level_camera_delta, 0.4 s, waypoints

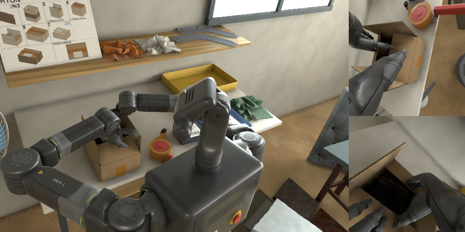R -179 855 993, 6 100 -8, -62 10 78, 96, tips 15 -12 123, 21 105 124, 4 106 125, -13 107 121, -28 104 102. L -169 846 819, -18 94 -31, -15 -33 -93, 29, tips 55 -104 74, 26 -141 100, 4 -154 102, -18 -145 97, -40 -121 88. Base. Camera 1805, 6 60 80, 99 -10 0

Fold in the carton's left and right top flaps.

R501505499501500501500t500500500i500502500m500500500r500500500l500500500 L501502499498500500499t499500500i501498497m501502502r500500500l500498497 B500500500
